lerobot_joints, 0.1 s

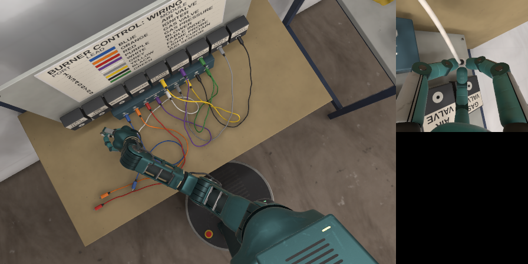R joints -34 18 90 -24 -81 -43, 562 290 126, 60 55 -59, -18 80 57, 7, tips 0 -15 151, 13 8 152, -4 3 147. Torso joints 756. Base. Camera 269 62 1281, 11 -6 -99, -51 -86 0
{"j1.pos": -33.7, "j2.pos": 17.9, "j3.pos": 89.7, "j4.pos": -23.7, "j5.pos": -81.1, "j6.pos": -42.7, "grip.pos": 4, "thumb_x.pos": 0.0, "thumb_y.pos": -14.7, "thumb_z.pos": 151.1, "index_x.pos": 13.1, "index_y.pos": 7.5, "index_z.pos": 151.7, "middle_x.pos": -4.4, "middle_y.pos": 2.5, "middle_z.pos": 147.1, "t1.pos": 755.5, "forward.pos": 0.0, "left.pos": 0.0, "turn_left.pos": 0.0}

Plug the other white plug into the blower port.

{"j1.pos": -30.8, "j2.pos": 16.8, "j3.pos": 98.5, "j4.pos": -23.9, "j5.pos": -93.2, "j6.pos": -35.8, "grip.pos": 0, "thumb_x.pos": 0.0, "thumb_y.pos": -7.5, "thumb_z.pos": 147.8, "index_x.pos": 2.1, "index_y.pos": -0.4, "index_z.pos": 145.2, "middle_x.pos": -2.5, "middle_y.pos": 1.5, "middle_z.pos": 145.9, "t1.pos": 755.6, "forward.pos": 0.1, "left.pos": 0.0, "turn_left.pos": 0.0}
